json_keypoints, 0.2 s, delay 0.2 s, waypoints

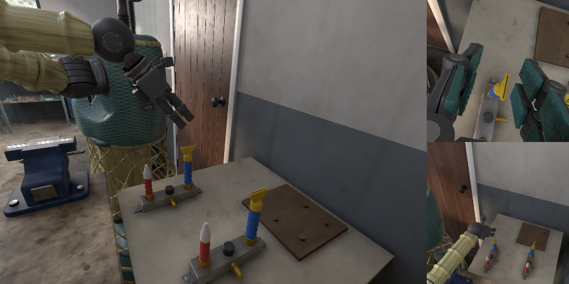R 556 -82 260, 17 61 -78, 96 -28 0, 43. Base. Camera 1009 -400 434, -64 64 -41, 69 72 5
{"arm": {"points": [535.6, -154.6, 352.8, 526.3, -73.1, 259.7, 586.6, -90.5, 259.6]}, "base": [0.0, 0.0, 0.000]}

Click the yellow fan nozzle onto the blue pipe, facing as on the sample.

{"done": true}
